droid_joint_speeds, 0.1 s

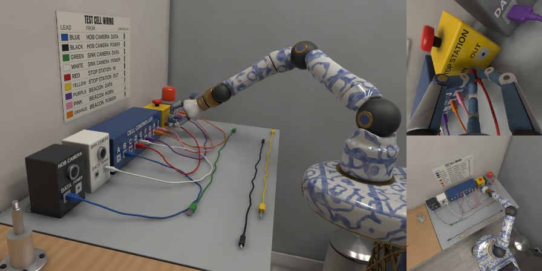R joints 50 60 40 81 37 1 99, 761 -233 56, 82 3 -58, -58 -1 -82, 9, tips 0 -6 140, 14 6 145, -15 5 145. Torso joints 525. Base. Camera 317 974 433, 23 -92 -32, -96 -26 7

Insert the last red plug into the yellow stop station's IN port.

[0.20, -0.18, 0.14, 0.30, 0.01, -0.06, -0.02, 0.92, 0.000, -0.026, 0.006, 0.040, 0.023, 0.009, -0.032, 0.021, 0.011, 0.000, 0.000, 0.000, 0.00]
